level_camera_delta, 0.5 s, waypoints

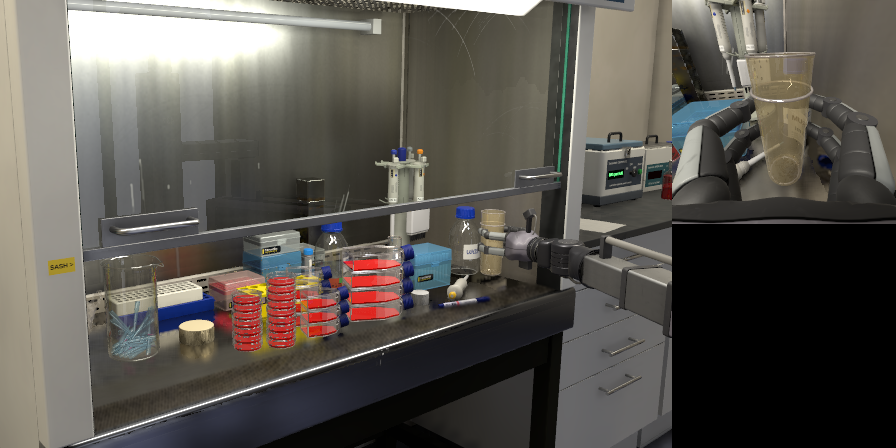R 393 371 1732, -47 1 88, 88 0 47, 48, tips 18 -33 146, 18 31 146, -18 30 146, -18 -32 146. Camera 1296, 0 19 98, 100 -1 0

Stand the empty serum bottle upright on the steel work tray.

R500533500500500500486t500515496i500478494m500478494r500523494
